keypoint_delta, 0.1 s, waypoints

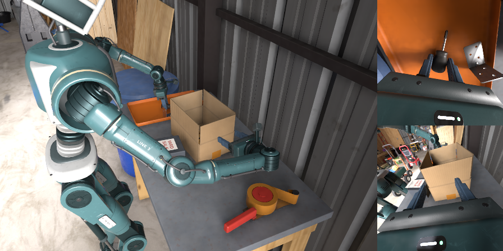R 148 638 858, -50 19 84, 86 1 51, 70. L -136 804 1387, 16 98 8, -5 9 -100, 35. Base. Camera 1609, 0 56 83, 100 1 0

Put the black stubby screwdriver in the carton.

R500500501 L500500500502496535498502465 B500500500
